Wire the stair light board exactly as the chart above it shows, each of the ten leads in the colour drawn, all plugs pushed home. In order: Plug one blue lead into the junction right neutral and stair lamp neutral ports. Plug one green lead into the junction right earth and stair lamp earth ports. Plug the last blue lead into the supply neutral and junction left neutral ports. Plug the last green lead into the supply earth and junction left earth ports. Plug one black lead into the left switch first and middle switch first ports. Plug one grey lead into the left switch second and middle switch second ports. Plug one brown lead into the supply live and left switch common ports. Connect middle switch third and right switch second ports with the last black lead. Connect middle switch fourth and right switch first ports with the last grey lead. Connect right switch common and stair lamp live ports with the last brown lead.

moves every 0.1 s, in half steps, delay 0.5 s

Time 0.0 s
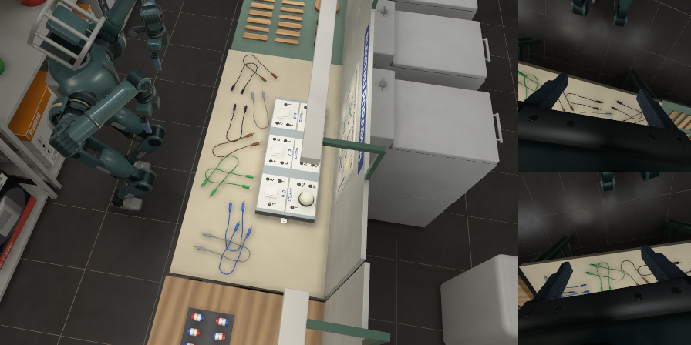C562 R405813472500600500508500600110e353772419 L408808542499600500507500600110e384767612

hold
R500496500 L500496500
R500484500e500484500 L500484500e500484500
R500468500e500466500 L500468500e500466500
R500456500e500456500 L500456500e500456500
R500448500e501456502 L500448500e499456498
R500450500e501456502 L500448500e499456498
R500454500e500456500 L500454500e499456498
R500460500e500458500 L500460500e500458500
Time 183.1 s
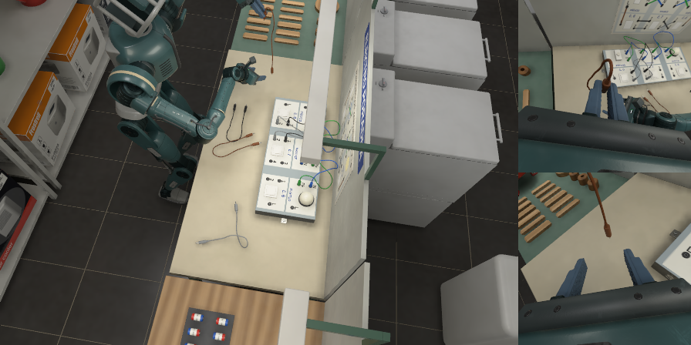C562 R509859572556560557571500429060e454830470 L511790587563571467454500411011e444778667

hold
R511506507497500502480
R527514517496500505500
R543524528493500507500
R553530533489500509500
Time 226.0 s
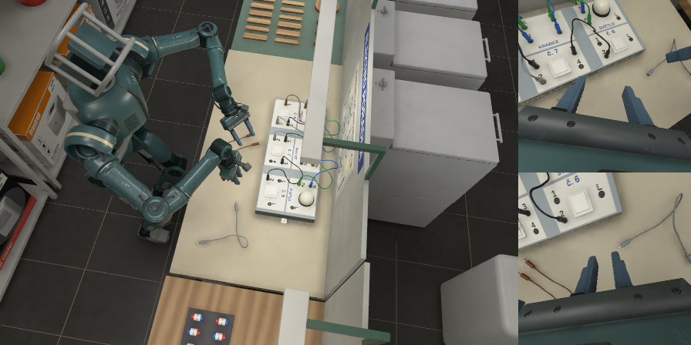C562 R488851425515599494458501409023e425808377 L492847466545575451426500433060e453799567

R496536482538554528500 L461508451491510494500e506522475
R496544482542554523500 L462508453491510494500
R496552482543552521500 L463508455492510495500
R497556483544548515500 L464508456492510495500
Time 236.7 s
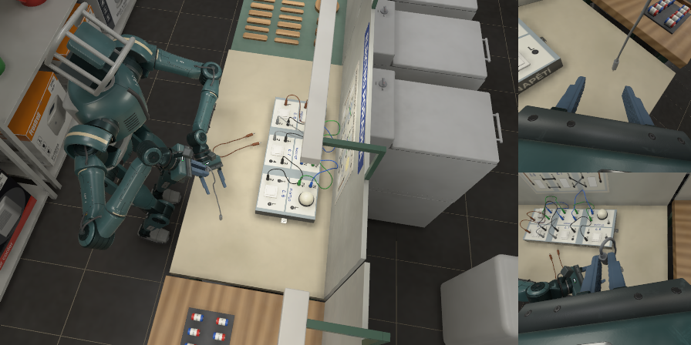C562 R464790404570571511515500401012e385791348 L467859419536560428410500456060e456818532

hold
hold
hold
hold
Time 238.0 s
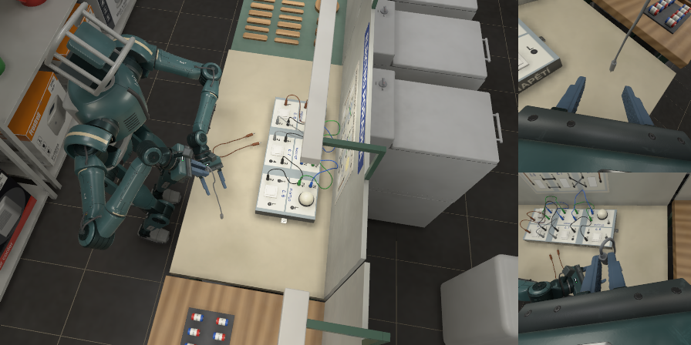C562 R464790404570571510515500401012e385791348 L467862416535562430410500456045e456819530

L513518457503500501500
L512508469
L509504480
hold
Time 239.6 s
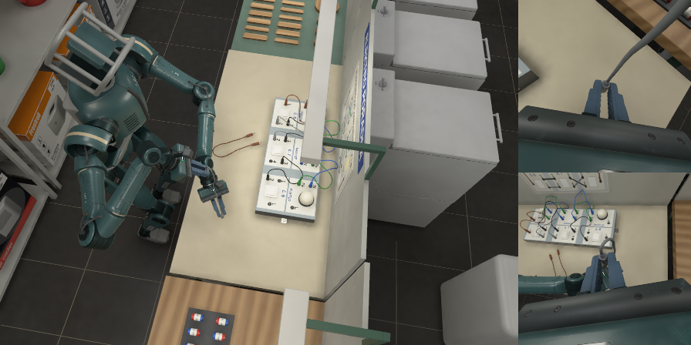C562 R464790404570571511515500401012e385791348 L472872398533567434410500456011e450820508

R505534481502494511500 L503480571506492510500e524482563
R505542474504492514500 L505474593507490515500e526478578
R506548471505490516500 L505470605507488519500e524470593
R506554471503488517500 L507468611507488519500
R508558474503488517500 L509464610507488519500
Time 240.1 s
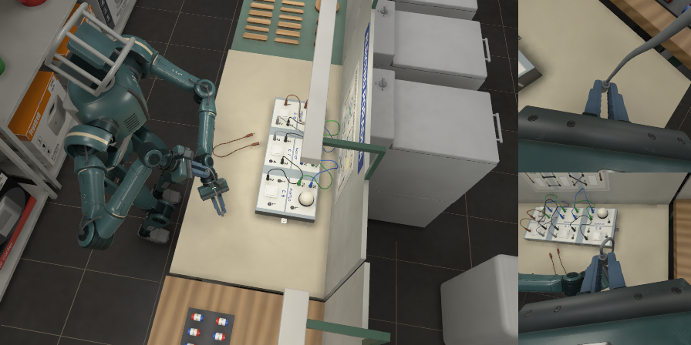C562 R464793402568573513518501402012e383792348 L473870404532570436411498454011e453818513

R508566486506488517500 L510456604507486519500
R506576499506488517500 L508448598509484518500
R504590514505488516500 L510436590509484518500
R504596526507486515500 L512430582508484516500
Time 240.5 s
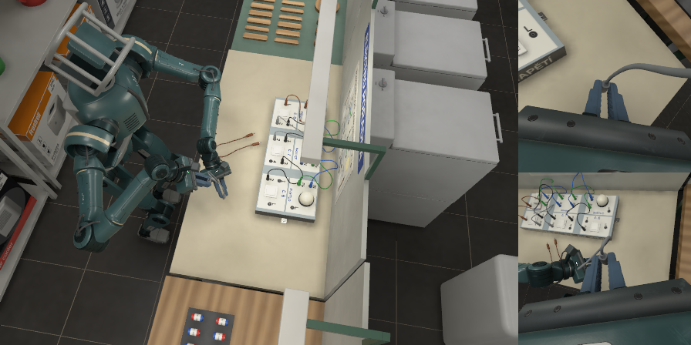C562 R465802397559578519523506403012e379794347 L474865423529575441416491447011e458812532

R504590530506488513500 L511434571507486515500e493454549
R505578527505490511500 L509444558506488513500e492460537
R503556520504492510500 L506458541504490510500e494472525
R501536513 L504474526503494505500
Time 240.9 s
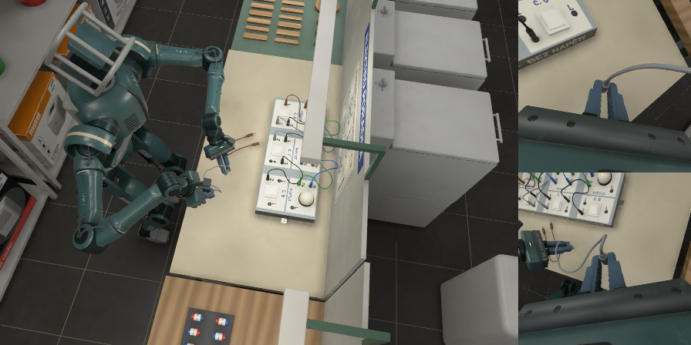C562 R467817395546584527531513406012e380798347 L475855445524582448424483438011e458805550

R501518506501498502500 L503486512
hold
hold
hold
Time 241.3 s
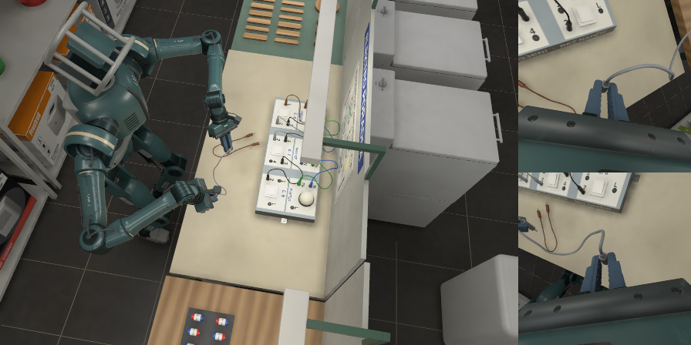C562 R468837401535587535538521410012e383803348 L478841460521587454433479429011e456797559

hold
hold
R511500507 L507500503500498500500
R527500514500498500500 L517502508498498501500
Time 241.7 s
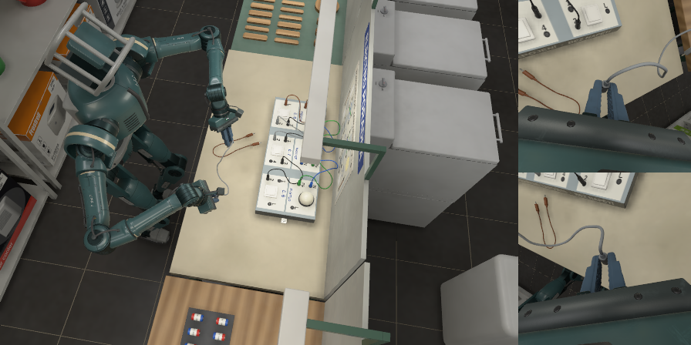C562 R468839402534587536539521410012e384804348 L478839461520587455434479428011e456796560

R548504525498496501500 L533506515498496501500
R566504532497494499500 L544508522497494502500
R584506542496492498500 L557508528496494500500
R599506550496490498500 L564510531494492499500
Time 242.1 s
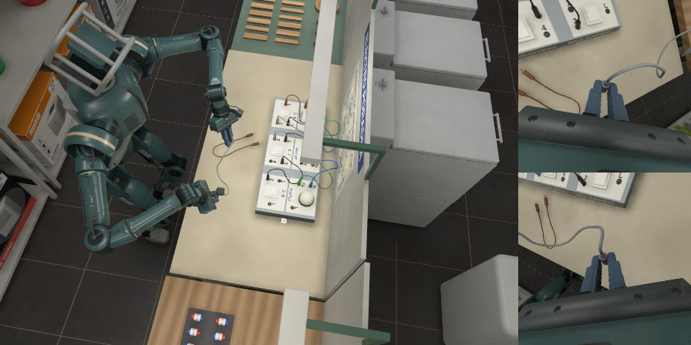C562 R469839402534587536539522410012e385804349 L479839461521587455434479428011e456796560

R605508553496490498500 L568512534494492499500
R605508553496492498500 L568514534497492499500
R598514553497492495500 L563518527496492498500
R590522551496492490500 L557526521496494493500
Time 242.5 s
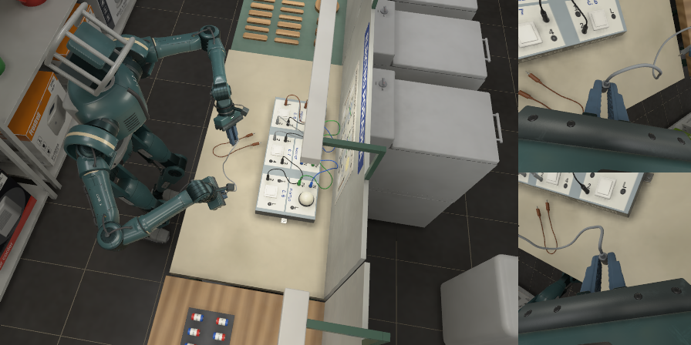C562 R480840408532588536542521412012e400807355 L486840465521587455437477426011e455798563

R580536550497492488500 L552538513497496488500
R568546550500494484500 L547548504498498485500
R553558545501494478500 L537558496500498481500
R542564538502496473500 L530562491501500476500
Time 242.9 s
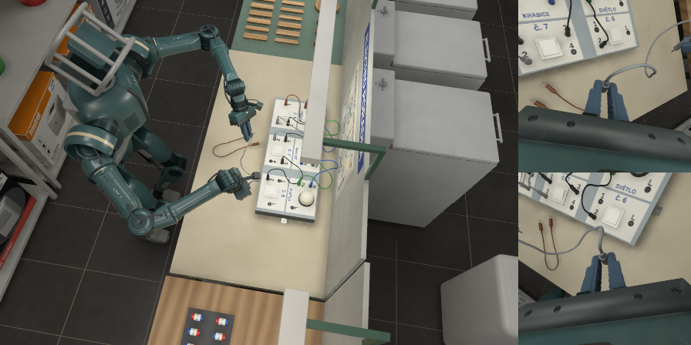C562 R502842420530588536549519415012e420808371 L500843472524585453441475424011e454801565

R532566532504496472500 L523564488504500472500e500526488
R525562525506498471500 L520560490504500472500
R520552518508500474500 L517550490504500476500
R517540513506500480500 L516540488504500479500
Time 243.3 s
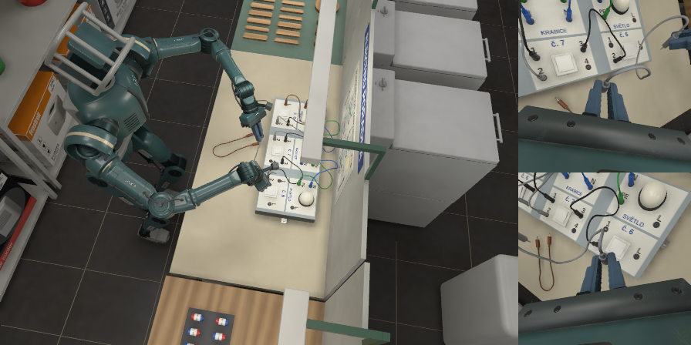C562 R518850431536586537555513417012e429812384 L511852474532581452440478423011e454806564

R516526511505500485500 L515528486503498486500
R516518511502500492500 L513518487500498493500
R512510509 L513506490
R509504506 L510504494
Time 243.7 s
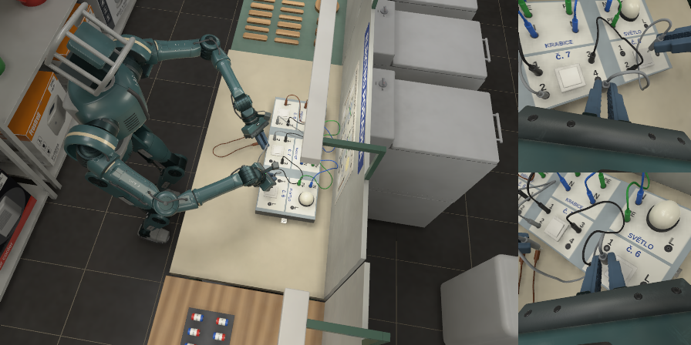C562 R525865437553574541559503419012e427822386 L516867471549574454437494423011e453812561

R506500501
hold
hold
hold
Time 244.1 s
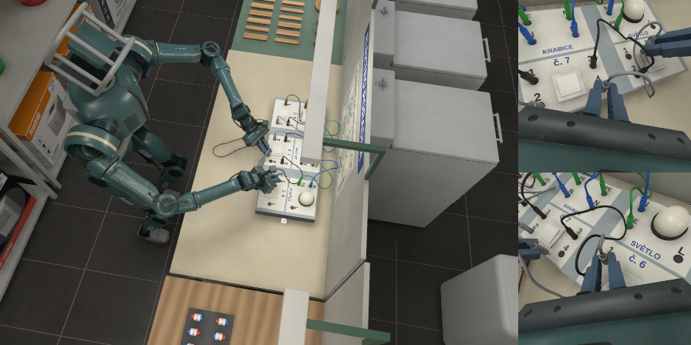C562 R529869439558570542559500419012e427825389 L519871469555571455437499422011e454816557

hold
R501502502 L500502500502500499500
R503504505 L502504499
R504506507 L503506498
R506508506 L503508498
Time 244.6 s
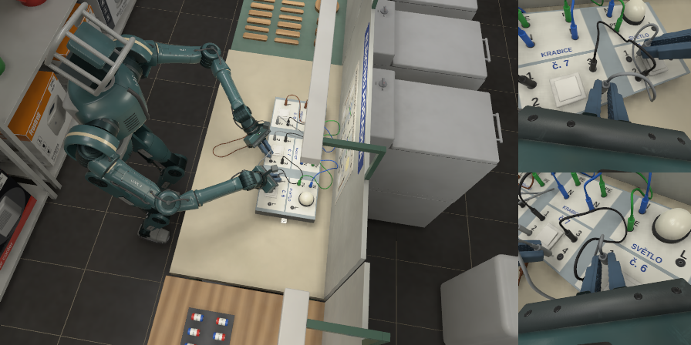C562 R529869440558570542559500419012e428825390 L520871468555571455437499422011e454816557

R506508506 L502508496502500499500
R506506506 L502506496
R503506505501500502500 L501506497
R501508502 L500508500
R500510500 L500510500
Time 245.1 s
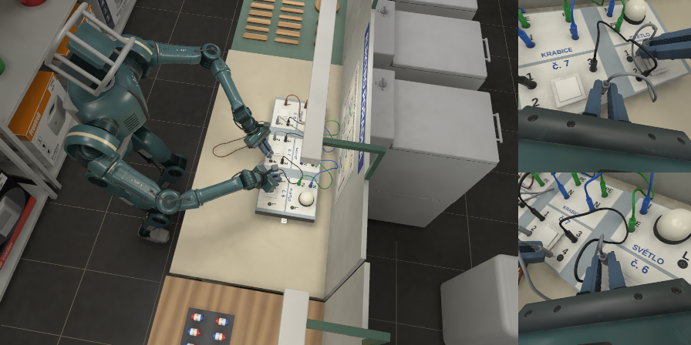C562 R530870441558570542559500419012e428825392 L521872468555571456437500422011e454817556

R500510500 L502510499
R500510500 L500510500
R500510500 L501510502
R500510500 L500510500
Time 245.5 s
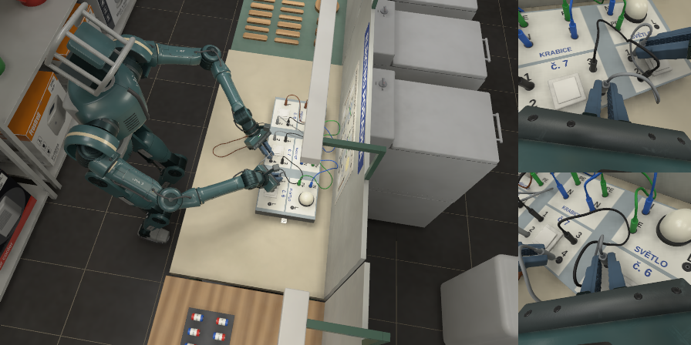C562 R531872442557570543559501419012e429826394 L521874468555571456437501422011e454818555

hold
hold
hold
R498512501 L499510503
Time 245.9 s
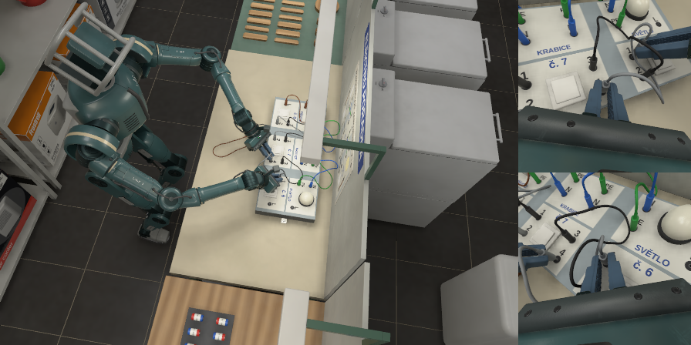C562 R531874442557570543559501419012e429826394 L521876467556570456437501422011e454819554

R498520501 L499518503501500502500
R497524499499500503500 L498522504
R497526499498500504500 L498524504504500502500
R496532498497500507500 L498528504505500504500
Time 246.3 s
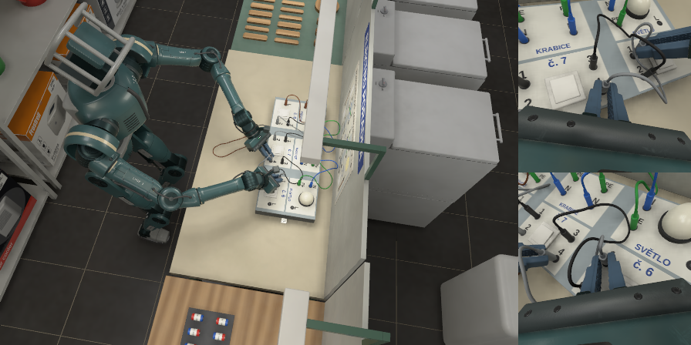C562 R531874442558570543559501419012e429827395 L521877467556570456437501422011e454819554

R494534499 L498528504504500507500
R494534499497500507500 L497532507
R493534497 L497536507
R493536497496498509500 L497536507507498507500
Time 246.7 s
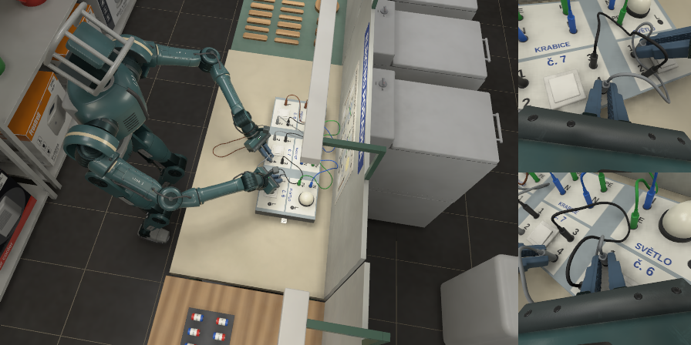C562 R531876442558569543558501419012e429827395 L521878467556570456437502422011e453820554

hold
L497536507507500507500
hold
hold
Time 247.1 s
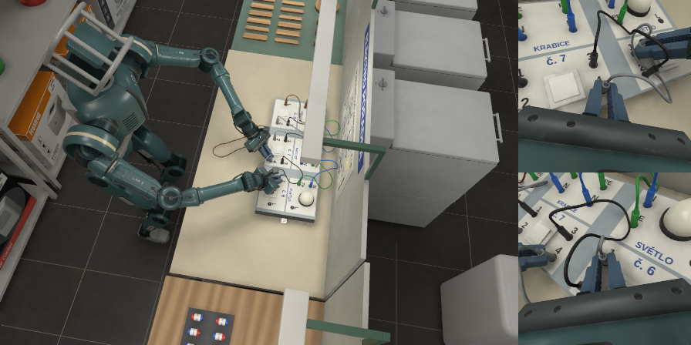C562 R531876442559569542558501419012e429828396 L521879468556570455437501422011e453821554

R499520498499500506500 L499520503503500505500e503494498
R502506499499500503511 L503506501501500502512
R503502498 L502502499
R503500501500500500500
hold
R499498498 L500498500
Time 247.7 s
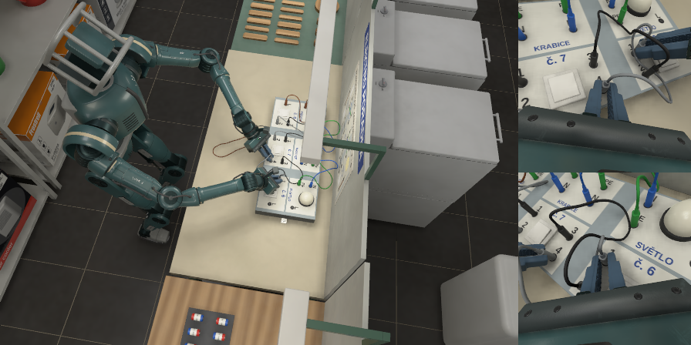C562 R531876442558569543559501419012e429828396 L521879468556570456437501422011e453820554

R497496495 L498496504
R491490494 L493490507
R481480488 L484478512
R474472481 L477468519
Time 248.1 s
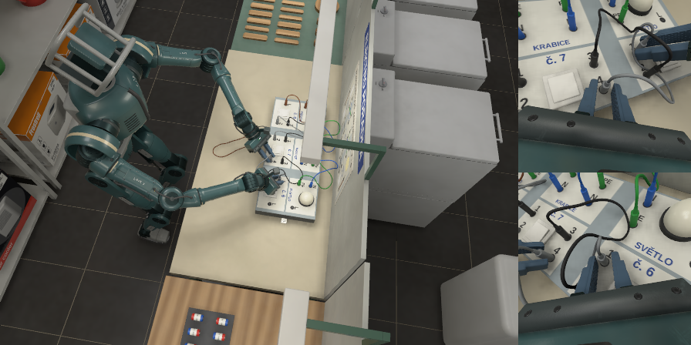C562 R531876442558569543559501419023e429828395 L521879467556570456437501422023e454820554

R463458474 L466456528
R452444468501500502500 L455444534
R444434462499500503500 L448434541501500502500
R440428459497500507500 L444428543506500506500e485452556
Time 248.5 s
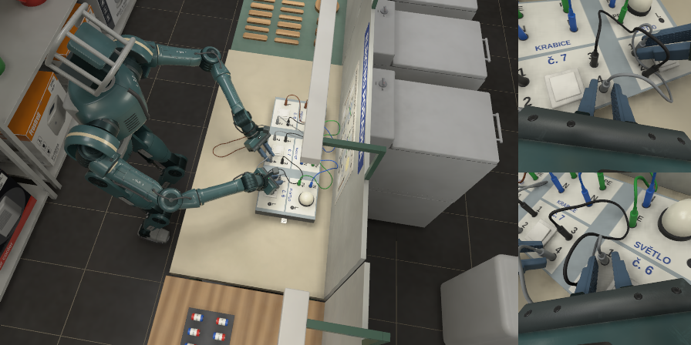C562 R530874440558570543559501419023e427827391 L519876469556571456437501422023e453818556

R438424460493500511500 L446424542509500511500e489442544
R438424463491498515500 L449424539511500514500
R445432471489498516500 L457434533512502516500
R453444477489500516500 L466444525512502516500
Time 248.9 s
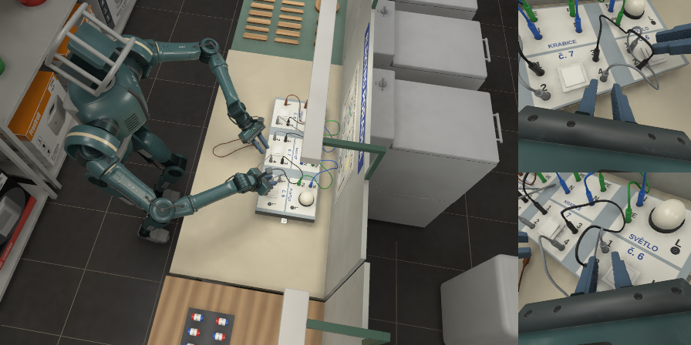C562 R520863433558570542558501419023e420823377 L510865476555571456437501422023e450814568

R467460485491500515500 L477460516510500513500
R480474491495500510500 L485474509507500507500
R491488496 L493488504503500505500
hold
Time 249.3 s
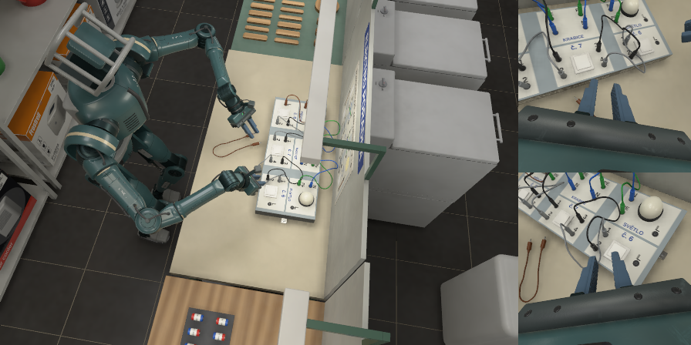C562 R508848426552577538558501419023e414814367 L501850484550577461438501422023e448802576

L500502500
hold
hold
R500500500
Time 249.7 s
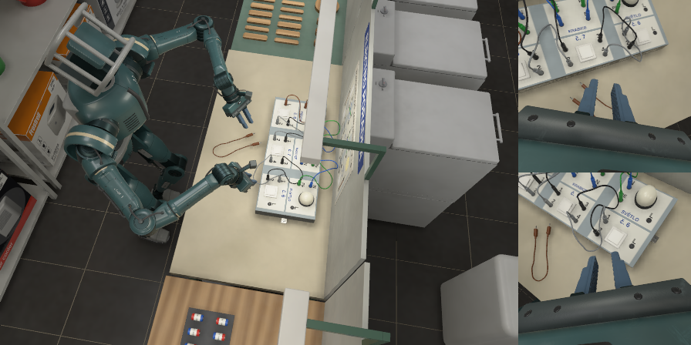C562 R501841423545583533558501419023e414810365 L496842487543583466437501422023e448798577

R499500503500500500537 L501502502503504501500
R494502506 L504506502504512502500
R489504513501500497500 L507514503506526506500
R484508519503502493500 L508524505511542510500
R478512525505502492500 L510528505516554511500
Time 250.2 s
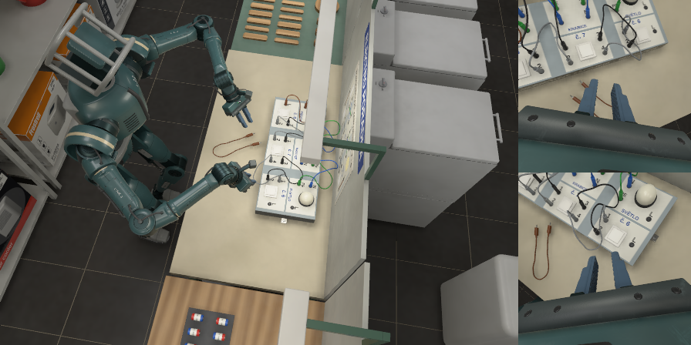C562 R501841423545583534558501419023e414810365 L496842487543584466437501422023e448798577

R474512530506502491500e484508489 L512530504523564511500
R473512533506502491500e484506489 L512526504531570512500
R472514531506502491500 L510520505534572510500
R472514531506502491500 L511514507538570505500
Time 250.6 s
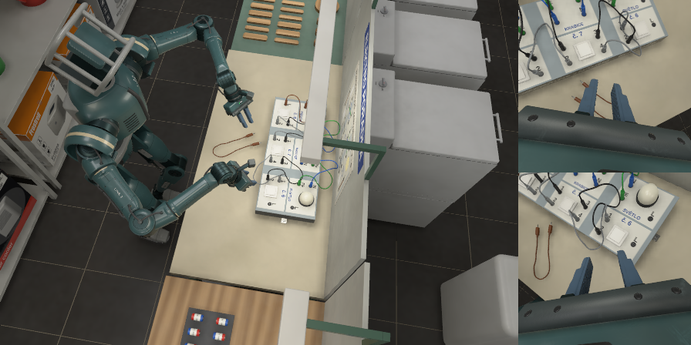C562 R499841426547581534558501418054e413811365 L497845488532587463423501436023e448798577

R472512531506502491500 L511512507542568500500
R474510530506502491500 L510512505544566494500
R474512530505502492500 L510516505543564490500
R475512532505502492500 L510522508543562483500
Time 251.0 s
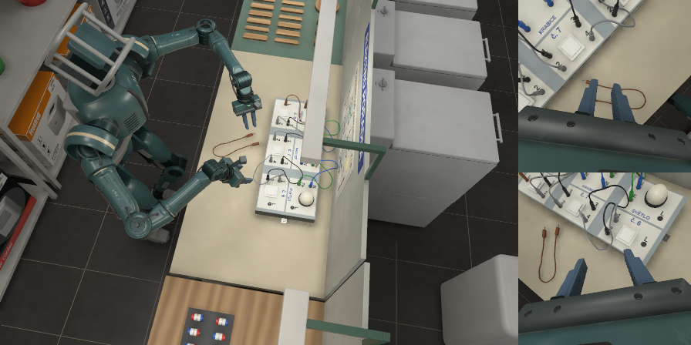C562 R494844432553577537556500417060e409813362 L499851489506596472402501481023e453798566

R475512532505502492500 L510528508543562478500
R476510529505502492500 L510536505542562472500
R476510529506502491500 L510546505538560467500
R476512529506502491500 L510556505535558465500
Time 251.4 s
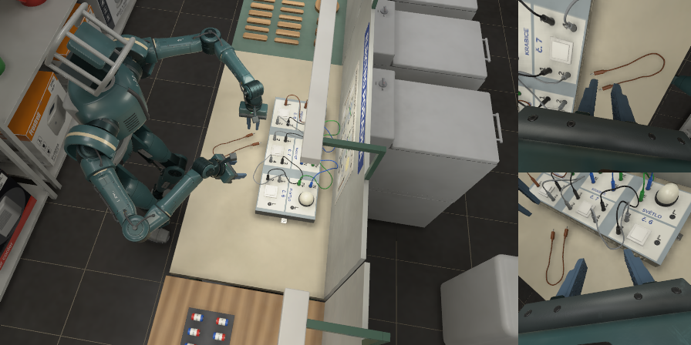C562 R488847439559571539555500416060e407816361 L502853491501600502405501531023e458794551

R477510528505502492500 L509564504531558462500
R480510524503502493500 L508568505525552461500
R484508519501502494500 L508568505517540466500e500524493
R488506512502502496500 L506564501509528476500
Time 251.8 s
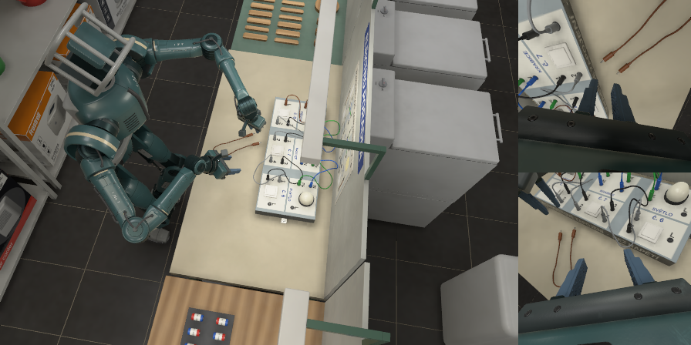C562 R483849445564566540553500415060e405821362 L504861492527593526429501571023e459793545

R494504506 L503558501505518485500
R498502504 L500546500503510493500
L500530500
L500516500
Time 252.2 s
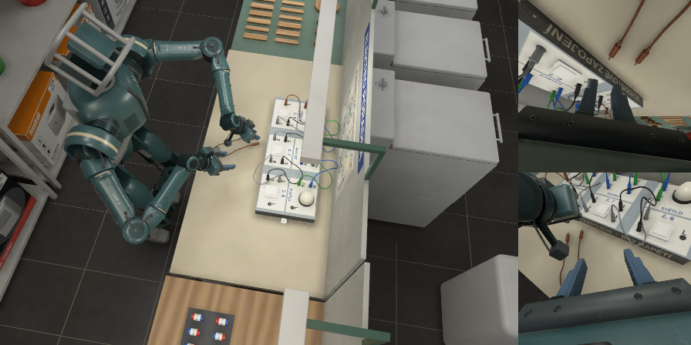C562 R479851450567562541552500415060e404826364 L506873493558577526458500591023e459797544

hold
hold
hold
L499502503
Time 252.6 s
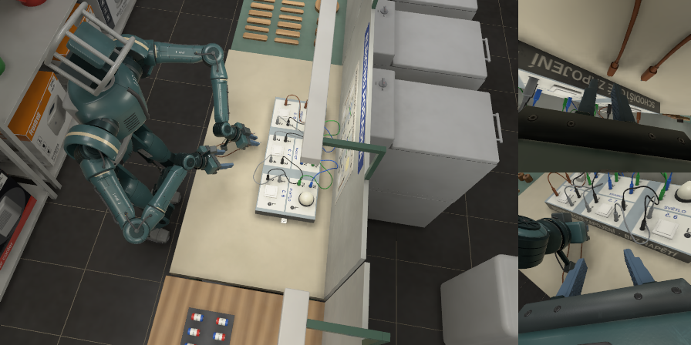C562 R478852452568561541551500414060e403827364 L506885494568571521470500595023e459803542

L499506506
L495508508
L494508506500498500500
L494508506
L496508505
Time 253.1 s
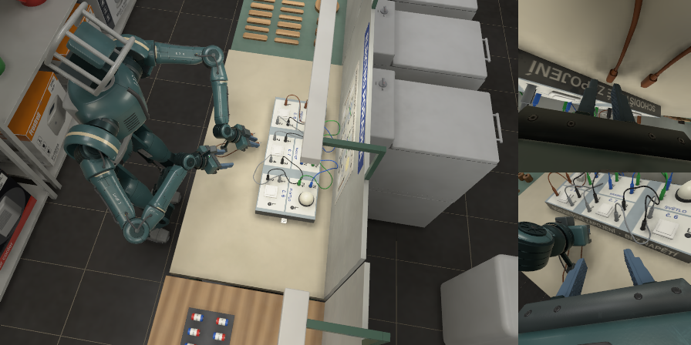C562 R478852452568561541551500414060e403827364 L506886494568571521470500595023e459804542

L499510503
L500510500
L499510498
L500510500
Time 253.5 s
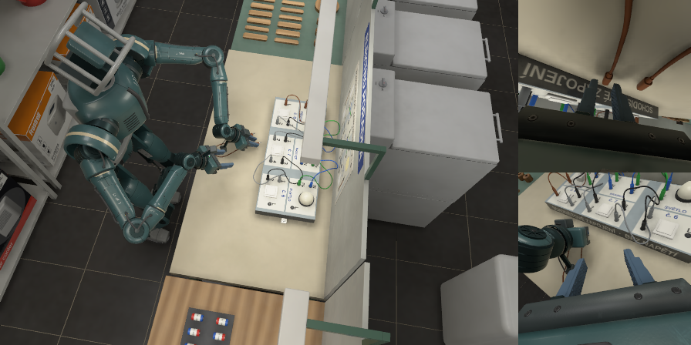C562 R478852451568561541551500414060e403827364 L505888495567571522469500595023e459805543

L500512500
L500500500
hold
hold
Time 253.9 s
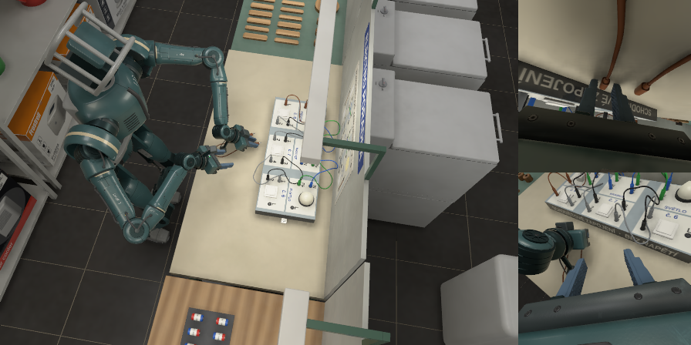C562 R478852451568561541551500414060e403827364 L505890495567571522469500595023e459806543

hold
hold
hold
hold
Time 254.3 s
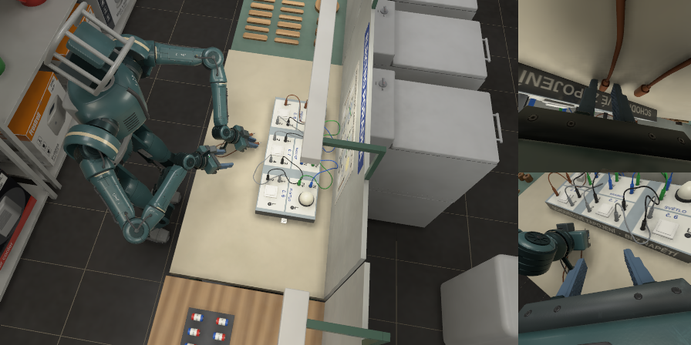C562 R478852451568561541551500414060e403827364 L505890495567571522469500595023e459806542

L501500502500500500477
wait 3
L502498499
L500490500
L499478498498498501500
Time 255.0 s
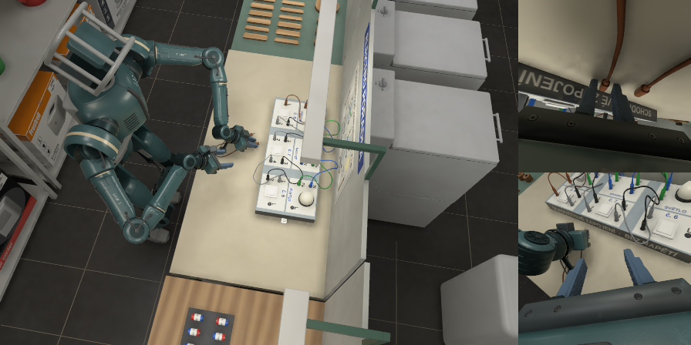C562 R478852452568561541551500414060e403827364 L505890495567571522469500595017e459806543

L497462502497492507500
L496446505494486513500
L492432510490474522500
L487424513485464533500
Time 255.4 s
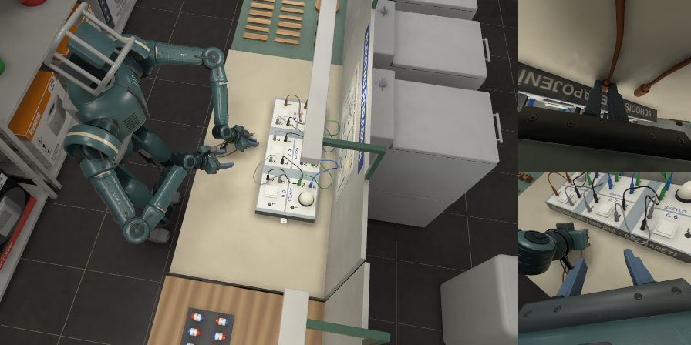C562 R478852452568561541551500414060e403827364 L505889495567571522469500595011e459805543

L483422515476454538500
R499500503 L483420518471446541500
R500502507 L481418519466444540500
R501502513502498499500 L481418519461442536500
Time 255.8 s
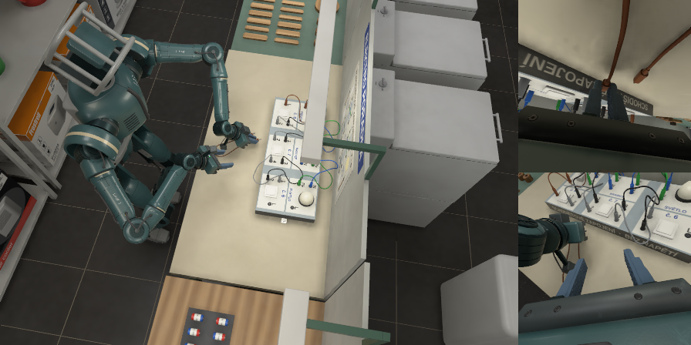C562 R478852452568561541551500414060e403827364 L504878497557578526458501591011e459798546

R504504521 L481418519458442531500
R505504527499496498500 L481418519456442527500
R506506534 L483416518454440521500
R508506540500496500500 L483414518455440514500
